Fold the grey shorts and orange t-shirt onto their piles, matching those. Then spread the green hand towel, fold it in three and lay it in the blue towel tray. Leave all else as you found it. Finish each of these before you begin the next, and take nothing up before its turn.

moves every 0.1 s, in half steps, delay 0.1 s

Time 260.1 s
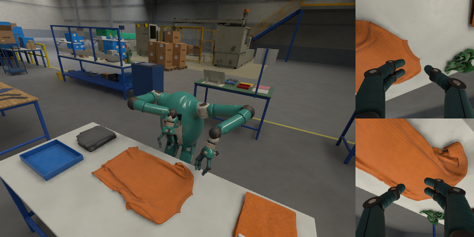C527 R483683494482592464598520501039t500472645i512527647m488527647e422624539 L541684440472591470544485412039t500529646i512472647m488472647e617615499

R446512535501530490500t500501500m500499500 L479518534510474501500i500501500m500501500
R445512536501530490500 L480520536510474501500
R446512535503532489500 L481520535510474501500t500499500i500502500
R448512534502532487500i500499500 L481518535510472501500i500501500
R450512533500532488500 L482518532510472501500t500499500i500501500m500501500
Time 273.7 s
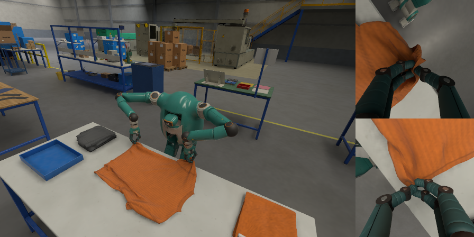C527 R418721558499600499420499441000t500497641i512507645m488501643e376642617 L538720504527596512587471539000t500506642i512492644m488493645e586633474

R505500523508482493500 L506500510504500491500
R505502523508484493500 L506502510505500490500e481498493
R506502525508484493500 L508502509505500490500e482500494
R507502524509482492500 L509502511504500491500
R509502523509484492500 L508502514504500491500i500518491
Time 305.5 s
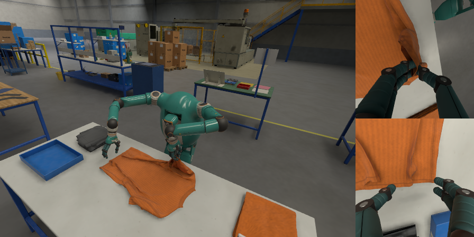C527 R386709499490598482450479416079t500451645i512547647m488547647e381643583 L506693474521597516577474558000t500506645i512499646m488495648e567623471

L471526448
L472534449
L473536451
L477540453
L478542455
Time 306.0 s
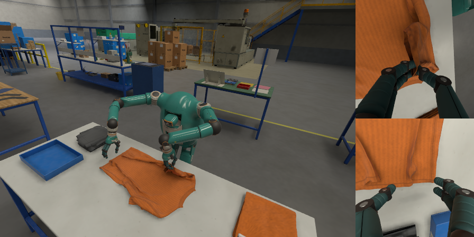C527 R386709500490598482450479416079t500451645i512547647m488547647e381643583 L498702460521597516577474558000t500506645i512499646m488495648e557629469

L477542458
L479546461
L482544466
L484542470
L488534477
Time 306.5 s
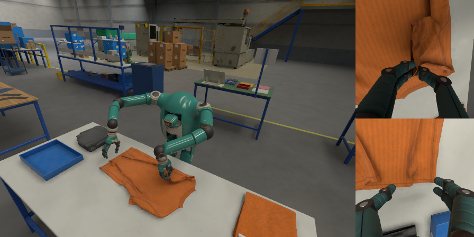C527 R386709500490598482450479416079t500451645i512547647m488547647e381643583 L493713450520597516577474558000t500506645i512499646m488495648e547638470

L492524486
L496512493499500498500
hold
hold
L500500500
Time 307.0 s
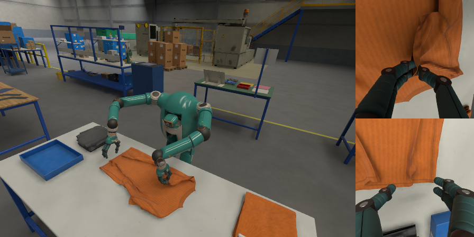C527 R386709500490598482450479416079t500451645i512547647m488547647e381643583 L492717448521597516577474558000t500506645i512499646m488495648e545640470

hold
hold
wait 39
L500498496
L501496490
L505494485
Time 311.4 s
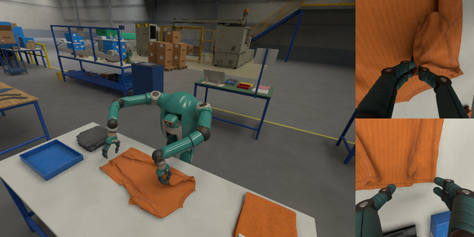C527 R386709500490598482450479416079t500451645i512547647m488547647e381643583 L492716447521597516577474558000t500506645i512499645m488495648e544640470

L507492481
L509492476499500503500e500492500
L511494475
L513496476
L514502477
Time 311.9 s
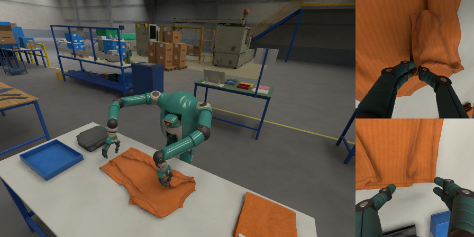C527 R386709500490598482450479416079t500451645i512547647m488547647e381643583 L494714442520597515577475558000t500506645i512499645m488495648e545639470

L514502477
L514502480
L512502486
L508502490
L504502495
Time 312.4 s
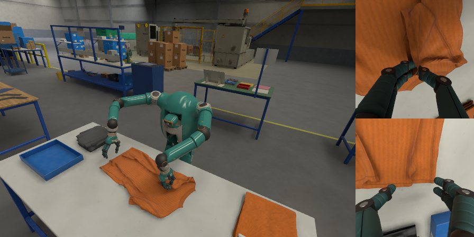C527 R386709500490598482450479416079t500451645i512547647m488547647e381643583 L498715437520597515577475558000t500506645i512499645m488495648e545640470

hold
hold
hold
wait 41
L497502499
L494504501
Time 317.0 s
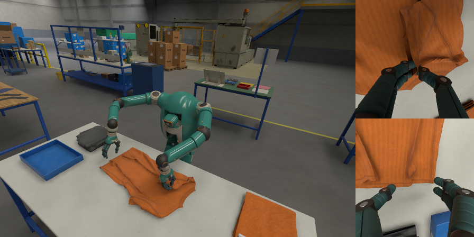C527 R386709500490598482450479416079t500451645i512547647m488547647e381643583 L498715436520597515577475558000t500505645i512499645m488495648e545641470

L490508503
L487510506501500497500
L485512507
L485514507
L487516506
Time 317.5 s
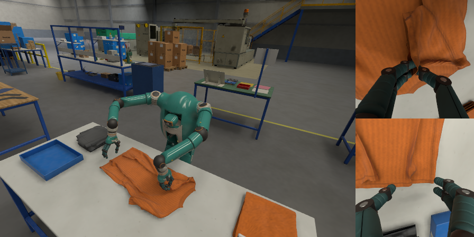C527 R386710500490598482450479416079t500451645i512547647m488547647e381643583 L494718438521597516577474558000t500505645i512499645m488495648e540643471

L487516506
L487518506
L489518504
L489518504
L490514503
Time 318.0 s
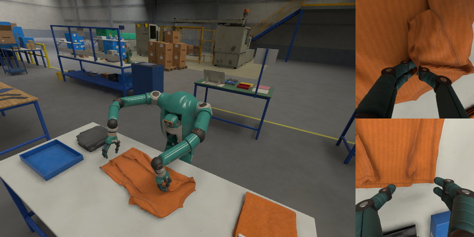C527 R386709500490598482450479416079t500451645i512547647m488547647e381643583 L491723439521597516577474558000t500505645i512499645m488495648e537646472

L494512501
L496508500
L498504501
hold
hold
hold
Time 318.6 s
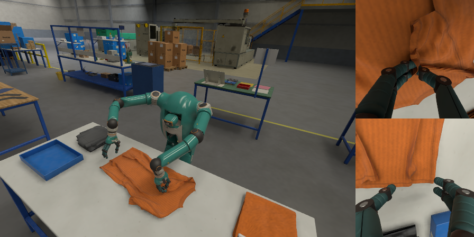C527 R386709500490598482450479416079t500451645i512547647m488547647e381643583 L490725439521597516577474558000t500506645i512499645m488495648e535647473

hold
L500502500t500471481i500519488m500528484
L500502500500498500500t500482488i500509493m500516490
Lt500503497i500491499m500496496
Lt500517500i500479501m500483498
Lt500521501i500477502m500482499
Lt500518502i500480502m500483501
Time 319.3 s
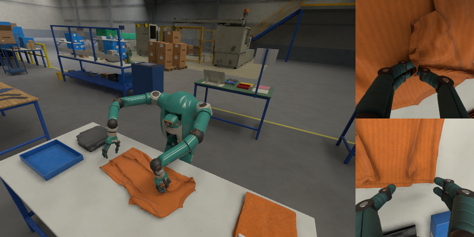C527 R386709500490598482450479416079t500451645i512547647m488547647e381643583 L490725439521597516576474559009t500513644i512488645m488487645e535648473

Lt500507501i500492501m500493501
Li500499500
L499496498499500503500
L497488499498500504500t500499500
L496480498494498506500i500501500
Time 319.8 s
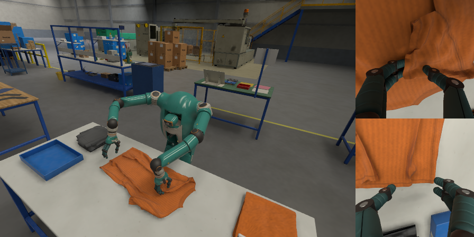C527 R386710500490598482450479416079t500451645i512547647m488547647e381643583 L490724439520597515577475559031t500525646i512476646m488476647e537647472

L493474497494496509500i500500501
L492468495491496512500e532468490
L491466494489496513500t500502500i500498500m500498500e534466491
L489466493488496514500t500503500i500497500m500497500
L484470493487494517500t500501500i500499500m500499500
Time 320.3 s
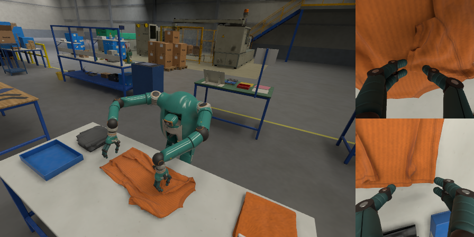C527 R386709500490598482450479416079t500451645i512547647m488547647e381643583 L488717438510599508577488563032t500525646i512476647m488476647e545639470

L479470492484494519500t500505500i500495500m500495500
L479472492484494519500t500501500i500499500m500499500
L479474492485494518500t500506500i500494500m500494500
L478478490486494515500t500501500i500499500m500499500
L479484492488494512500t500505500i500495500m500495500
